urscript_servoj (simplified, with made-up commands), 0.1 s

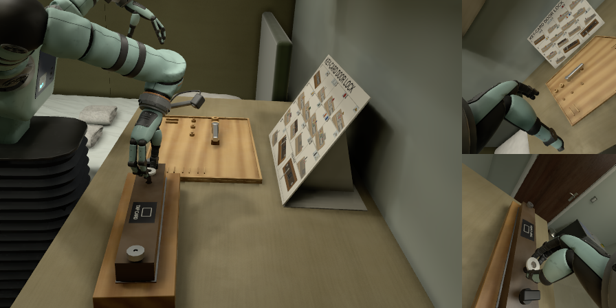R joints 131 89 -128 114 -132 126 -62, 419 -432 933, 3 -4 -100, -53 -85 1, 19, tips 12 23 105, 20 56 106, 6 54 105. L joints 138 78 -82 139 126 -101 123, 384 131 1084, 0 0 -100, -100 0 0, 81, tips 13 10 103, 18 -89 104, 3 -90 105. Torso joints 168. Base. Camera 474 -1218 1327, 13 90 -41, 99 -12 5
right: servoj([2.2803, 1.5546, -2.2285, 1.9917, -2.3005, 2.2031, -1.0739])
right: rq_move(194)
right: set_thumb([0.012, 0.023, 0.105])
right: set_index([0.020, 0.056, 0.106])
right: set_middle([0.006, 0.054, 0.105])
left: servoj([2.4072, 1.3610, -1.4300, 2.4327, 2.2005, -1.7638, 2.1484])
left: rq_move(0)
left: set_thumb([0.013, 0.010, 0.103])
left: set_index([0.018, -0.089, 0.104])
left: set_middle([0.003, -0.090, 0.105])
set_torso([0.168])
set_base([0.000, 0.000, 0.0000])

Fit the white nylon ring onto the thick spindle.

right: servoj([2.2788, 1.5537, -2.2273, 1.9974, -2.3011, 2.1994, -1.0731])
right: rq_move(240)
right: set_thumb([0.014, 0.036, 0.102])
right: set_index([0.019, 0.048, 0.104])
right: set_middle([0.005, 0.051, 0.104])
set_base([0.000, 0.000, 0.0003])
